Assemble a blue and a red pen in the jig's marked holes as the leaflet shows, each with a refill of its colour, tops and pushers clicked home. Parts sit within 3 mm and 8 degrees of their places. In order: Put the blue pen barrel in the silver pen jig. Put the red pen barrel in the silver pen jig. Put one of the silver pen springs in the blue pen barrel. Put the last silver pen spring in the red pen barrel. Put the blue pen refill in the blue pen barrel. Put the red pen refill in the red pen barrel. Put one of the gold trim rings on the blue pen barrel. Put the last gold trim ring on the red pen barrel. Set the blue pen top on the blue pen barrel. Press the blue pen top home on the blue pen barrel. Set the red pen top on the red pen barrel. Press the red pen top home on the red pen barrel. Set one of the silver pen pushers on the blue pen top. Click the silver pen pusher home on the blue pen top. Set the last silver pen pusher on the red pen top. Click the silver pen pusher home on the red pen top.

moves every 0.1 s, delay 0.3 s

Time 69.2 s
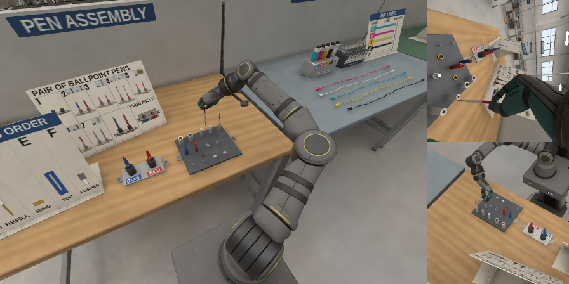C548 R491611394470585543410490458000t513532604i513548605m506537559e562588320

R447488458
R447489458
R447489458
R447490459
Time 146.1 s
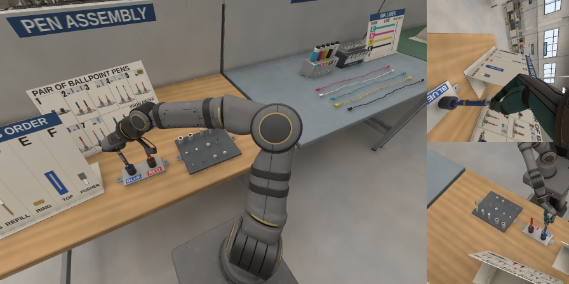C548 R422614344471586543410491457000t511534604i514543605m506537560e531562314

Rm500500499
Rt501506499
hold
Rt501505498i500495498
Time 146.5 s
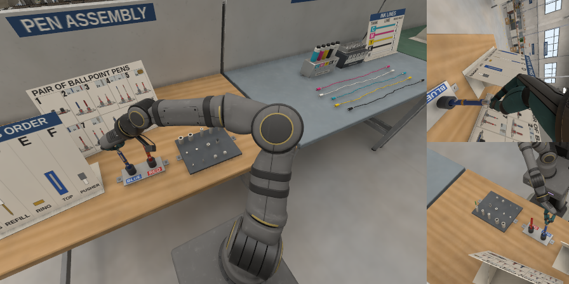C548 R423612344471586543410491457000t512535604i514544605m506537558e532561313

Rm500500501
hold
Ri501494498
Rm500500499
hold
Ri501495498
hold
Rt501501499i501498500m500500501
Rt501494500i500506501m500500503
Rt501487499i499511500m500500505
Rt500487500i498512500
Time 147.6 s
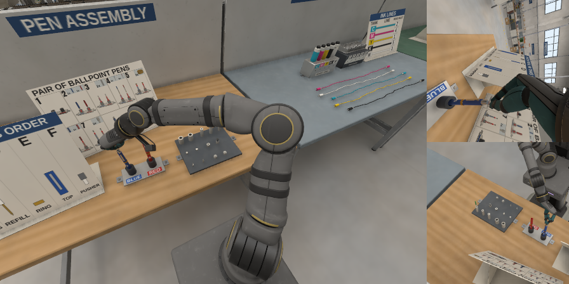C548 R423612344471586543410491457000t512536605i514544605m506537557e532561313

Rt500491500
Ri500504500
Rt500499500i500501500
hold
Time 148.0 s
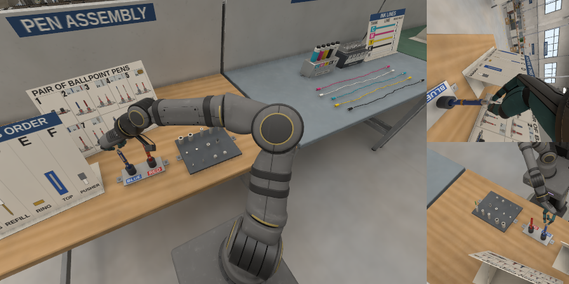C548 R423612344471586543410491457006t513526604i513552606m506537562e532561313

R500503500
R500508500
R500511500
R500512500t500501500
R500509500
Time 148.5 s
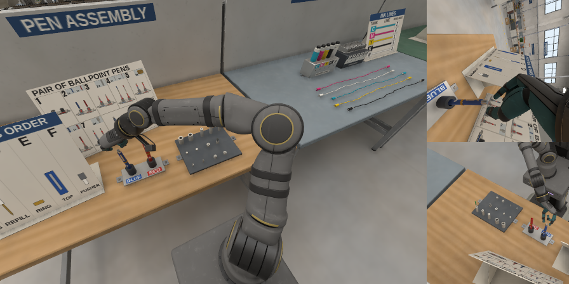C548 R422612344471586543410491457012t513523604i513556606m506537562e532561313

hold
hold
hold
hold
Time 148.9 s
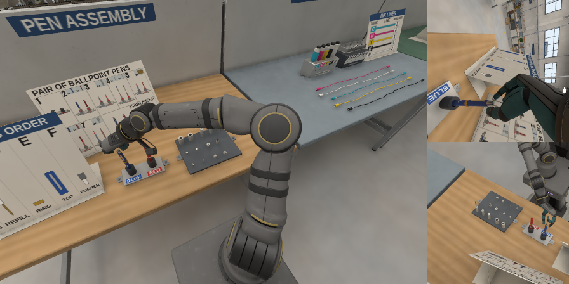C548 R422616344471586543410491457011t513523604i513556606m506537562e531562314

Rt500504500i500495500
Ri500494500
Rt500504500
Ri500498499
Rt500502500i501496499m500500499
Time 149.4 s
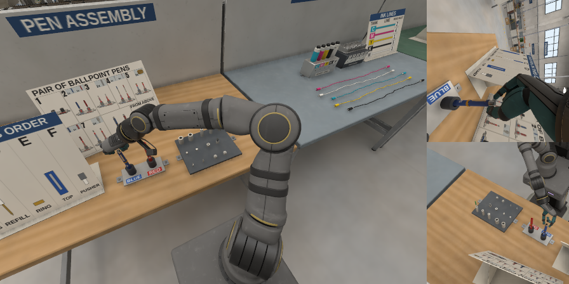C548 R422616344471586543410491457007t513526604i513553606m506537562e531562314

Rt500499500i500499500m499500500
Rt500501500i500499500
R501497501t500502499i500497499m500500499
R501496501m500500498
hold
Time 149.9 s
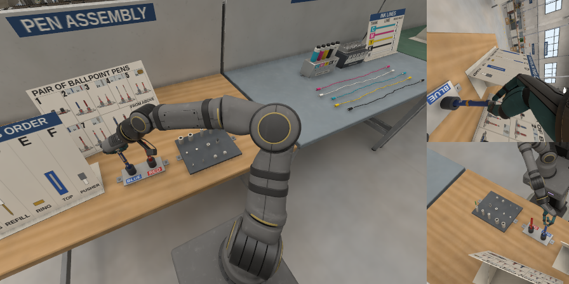C548 R422616344471586543410491457003t513527604i513550606m505537562e531562314

Rt500502500m500500498
hold
hold
hold
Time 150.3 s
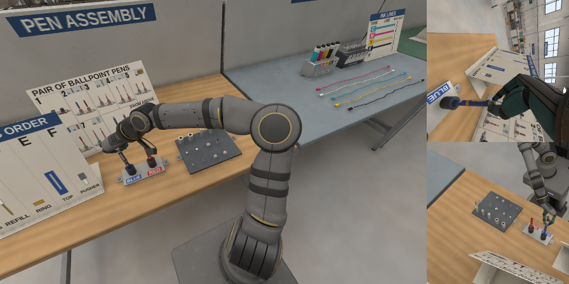C548 R422615344471586543410491457002t513528604i513548605m505537561e532562314

hold
hold
R499500502498503499500
R498501504496506499500
R497501505496507498500
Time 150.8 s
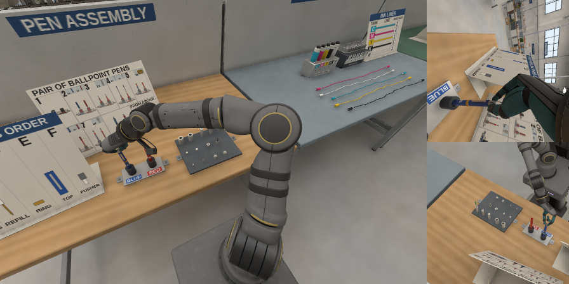C548 R422615344471586543410491457002t513528604i513548605m505537560e532562314

R497502505496507499500
hold
hold
hold
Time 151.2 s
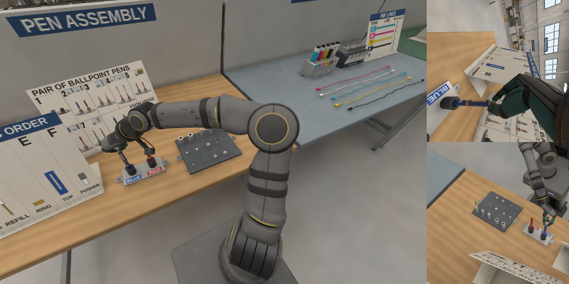C548 R422616345474587541408491462002t513528604i513548605m505537560e530561313

hold
Rt500501500i500499500
Rt500501500i500499500
Rt500499500i500501500
Rt500498500i500502500
Rt500497500i500503500
Rt500497500i499504500
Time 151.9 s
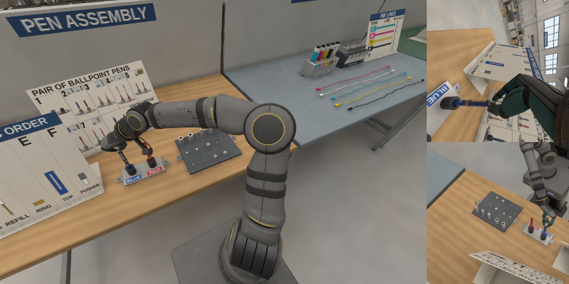C548 R422616346476588540407491465003t512527605i513549605m505537560e528560312

Rt500496500i499506500m500500501
Rm500500502
hold
hold
R502496501i500501500m500500501
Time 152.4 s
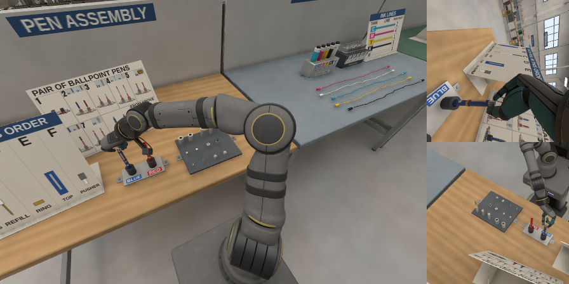C548 R422616346476588540407491465010t512523605i513554605m505537560e528560312

R504489502
R513485506
R526485512500499500500
R541491519
R554498525500498500500
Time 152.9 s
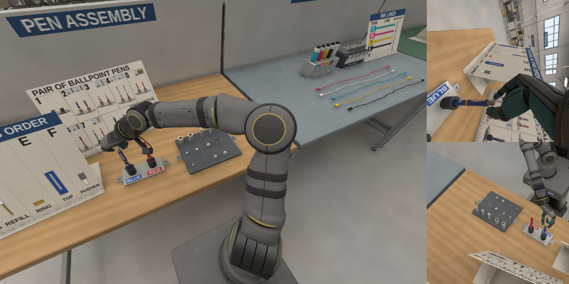C548 R422614346476588540407491465011t512522605i513556605m505537562e530560312

R561504529500498500500
R564509530500498500500
R564512529499498500500
R564515529499498500500
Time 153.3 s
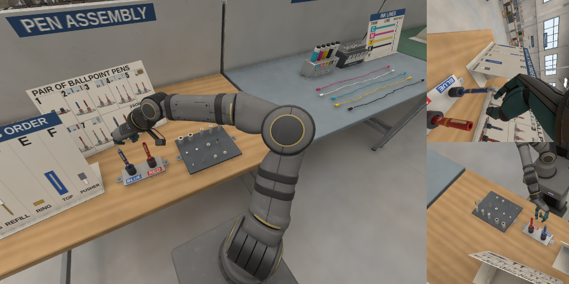C548 R433612351476588540407491464011t512522605i513556605m505537562e539562312

R564517529500498500500
R563519529500498500500
R562521529500498500500
R562522529500498500500
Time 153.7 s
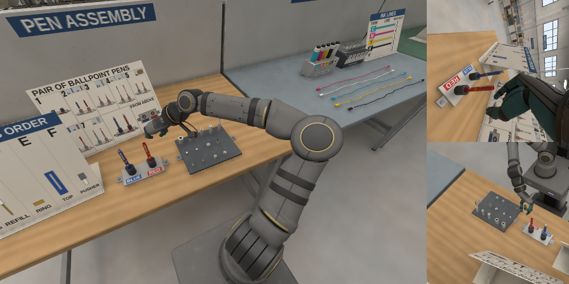C548 R457616362474588539408490462012t512522605i513556605m505537562e558573312

R561524528500498500500
R561526528500498500500
R559529527
R558532527500498500500
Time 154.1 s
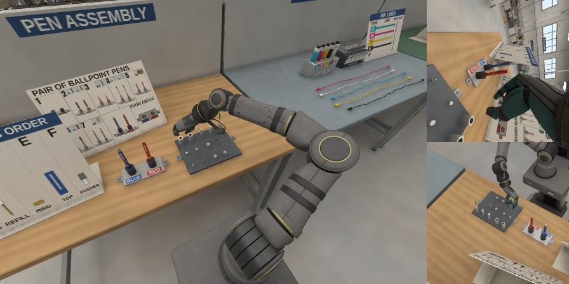C548 R477622371473588539409490460012t512522605i513556605m505537562e569583310

R551534524
R541535519
R527533513
R515530507
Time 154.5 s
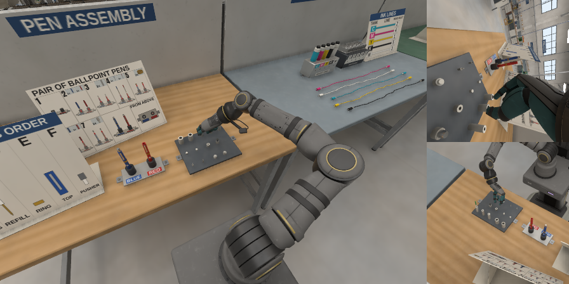C548 R495631379471588539410489458012t512522605i513556605m505537562e573590309

R506523502
R501514501
R500506500
hold
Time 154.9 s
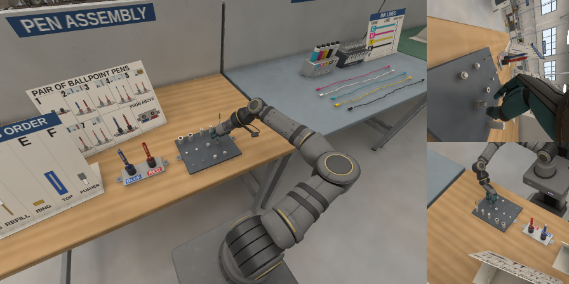C548 R506642384471588538410489457012t512522605i513556605m505537562e576597309

hold
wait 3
Rt500506500i500496500
hold
Ri500496500
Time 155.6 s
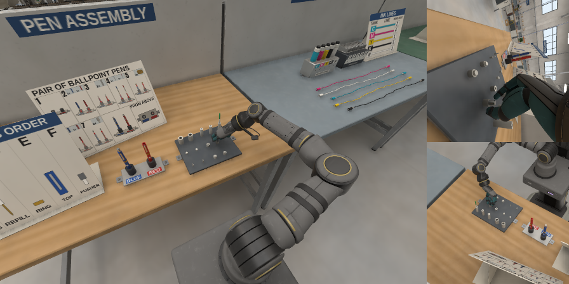C548 R506645384471588538410489457012t512522605i513556605m505537562e576599310

Ri500497500
Rt501503499m500500499
Rt500502500m500499500
Rt500503499i500498499
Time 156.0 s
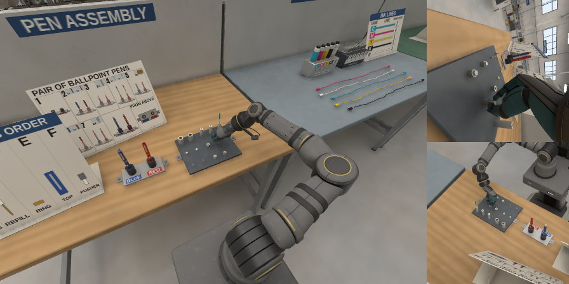C548 R506645384471588538410489457004t512528605i513552605m505537562e576599310

Rm500500499
R500498500m500500498
R500496500i500498500
R499491500m500500498
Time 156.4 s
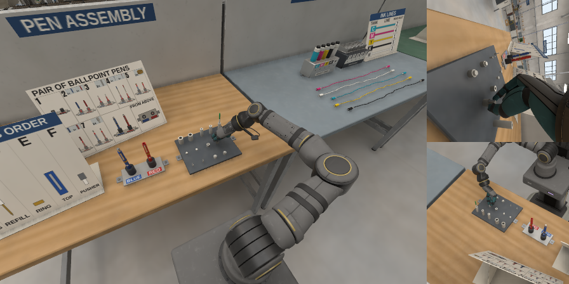C548 R506645384471588538410489457001t512530604i513550605m505536562e576599310

R499487500
R495483498
R488482495
R476479490
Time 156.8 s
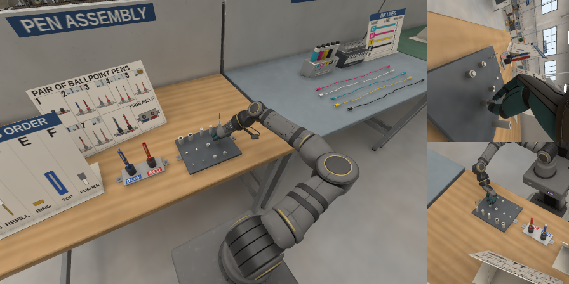C548 R506644384471588538410489457001t512530604i513550605m505537560e576598309

R463475484
R453472480e490481503
R447470477
R445470476
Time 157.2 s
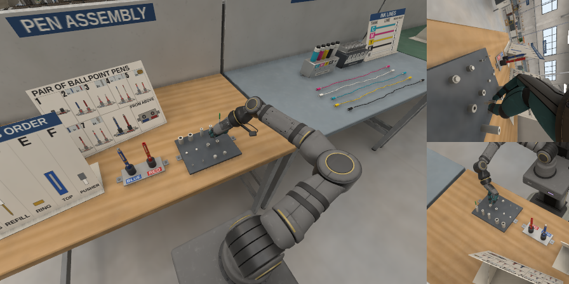C548 R501637382471588538410489457001t512530604i513550605m505537559e575595309

R444470475
R443471474
R443472474
R443473475
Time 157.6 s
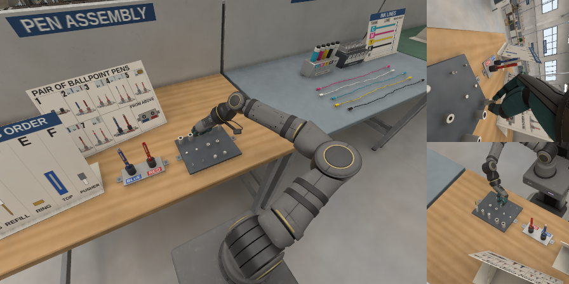C548 R482626373472588538410490457001t512530604i513550605m505537559e570585311

R443473474
R443475475
R443476474
R447480476
